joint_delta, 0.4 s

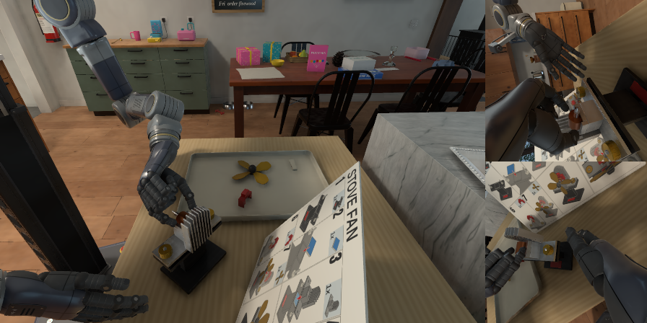R joints 42 12 -30 85 61 -81 31, 472 -115 124, -16 94 -29, 84 -3 -54, 29, tips 55 104 74, 27 143 97, 4 154 102, -18 145 97, -40 123 85. L joints 29 19 -51 93 50 -51 -106, 541 2 152, 79 -16 -59, 20 98 0, 20, tips 15 -22 124, 15 -71 125, 6 -44 74, -10 -40 65, -21 -40 59. Torso joints 663. Base. Camera 801 -249 497, -37 74 -56, 90 45 -1

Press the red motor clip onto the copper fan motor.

R500500500499500500500500t500500500i500501500m500500500r500500500l500500500 L581456522624497370502499t500500500i500500500m500500500r500500500l500501501
